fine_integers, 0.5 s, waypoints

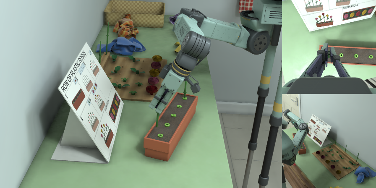R 612 522 179, 42 -11 -90, -25 -97 1, 5. Base. Camera 603 1711 806, 5 -89 -44, -100 -7 3
61154,52189,17875,29784,-3683,6841,535,0,0,0

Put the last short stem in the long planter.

61013,53398,17889,29847,-3648,6915,0,-6,1,0
